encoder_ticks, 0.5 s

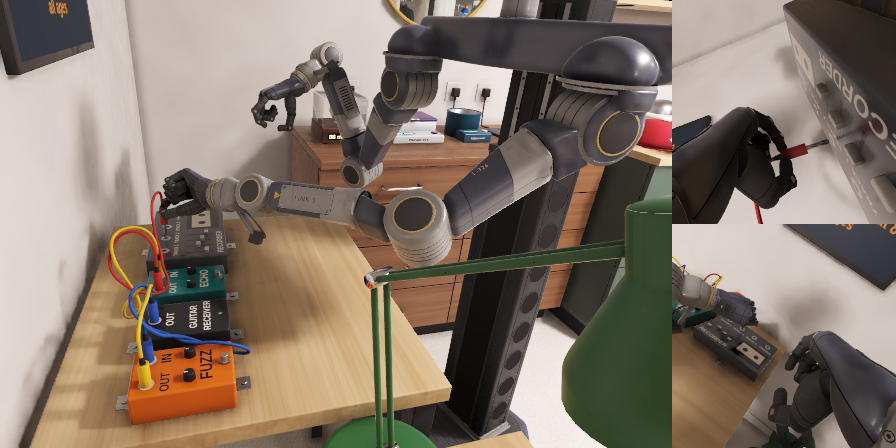R joints 92 39 -22 123 73 -109 -6, 323 -411 222, 27 15 -95, 96 -8 26, 14, tips 17 27 107, 17 68 107, 6 44 74, -10 40 66, -21 39 60. L joints -22 60 -63 42 22 -6 -44, 618 -305 111, 90 -30 -32, 28 95 -10, 2, tips 18 -34 107, 20 -57 108, 7 -45 62, -11 -43 56, -22 -42 51. Torso joints 533. Base. Camera 760 566 475, -50 -76 -42, -85 53 6
3097,2487,1793,3452,2879,811,1976,14,17,27,107,17,68,107,6,44,74,-10,40,66,-21,39,60,1799,2736,1332,2528,2296,1979,1543,2,18,-34,107,20,-57,108,7,-45,62,-11,-43,56,-22,-42,51,533,0,0,2048

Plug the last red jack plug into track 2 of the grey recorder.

3097,2487,1793,3452,2879,811,1976,14,17,27,107,17,68,107,6,44,74,-10,41,65,-21,39,60,1788,2722,1345,2506,2282,2000,1538,0,19,-43,102,20,-49,104,7,-45,62,-11,-44,56,-21,-41,51,533,0,0,2048
